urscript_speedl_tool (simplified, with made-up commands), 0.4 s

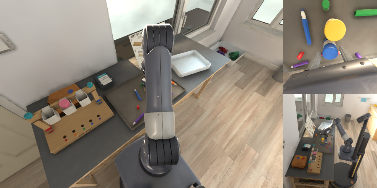R 67 704 561, 12 99 -12, 71 0 71, 62. Base. Camera 784, 0 80 60, 100 0 0

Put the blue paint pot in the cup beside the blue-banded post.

speedl(in_tool([0.000, 0.001, 0.003, 0.00, -0.01, -0.01]), a=5)
rq_move(155)
set_base([0.000, 0.000, 0.000])
